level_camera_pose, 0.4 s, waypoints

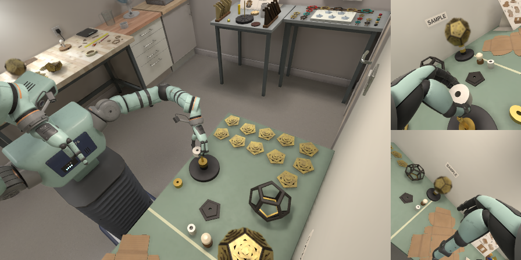R -406 427 354, 0 100 0, 80 0 -60, 61, tips 13 -11 103, 13 89 104, 5 37 62. L -111 745 565, -31 91 -28, -65 1 76, 36, tips 12 -13 104, 18 -61 105, 4 -62 106. Base. Camera 927, -12 73 68, 99 16 0
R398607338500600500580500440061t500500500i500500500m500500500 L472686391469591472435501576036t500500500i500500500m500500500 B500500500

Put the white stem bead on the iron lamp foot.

Ri501500500 L479685401468591473435500576022t500492499i500504500m500504499
